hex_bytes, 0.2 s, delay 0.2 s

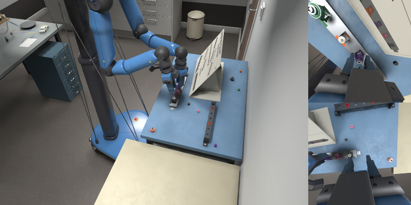R 66 839 937, 24 97 -6, -24 0 -97, 40. L 124 964 1133, 1 100 0, 41 0 -91, 33. Base. Camera 1067, -3 71 71, 100 4 0

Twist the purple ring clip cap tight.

80080080080080080092C801801806804800676FFB800800800
